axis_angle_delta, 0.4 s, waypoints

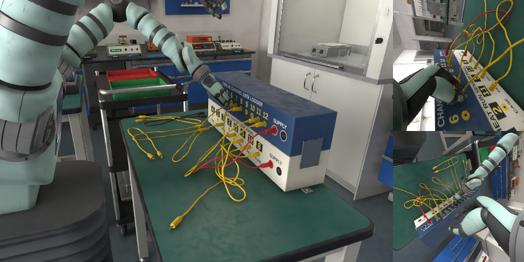R 504 -99 452, 45 -38 -80, 0 90 -43, 9, tips 13 24 104, 13 54 105, 5 37 63. L 620 95 160, 61 3 -79, -11 99 -5, 0, tips 12 -29 104, 14 -46 106, 5 -36 57. Base. Camera 218 -733 458, 31 87 -39, 94 -34 -1

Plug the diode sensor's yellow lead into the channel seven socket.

right position: 0.1 0.0 -0.1; rotation: -0.83 -0.55 -0.02 0.1; gripper: 0.9; thumb: 0.0 0.0 0.0; index: -0.1 0.1 0.0; middle: 0.0 0.0 0.0
left position: 0.0 0.0 -0.1; rotation: -0.46 -0.75 0.48 0.4; gripper: 0.8; thumb: 0.0 0.5 0.0; index: -0.1 -0.8 -0.1; middle: 0.0 -0.1 0.6
base: 0.0 0.0 0.0
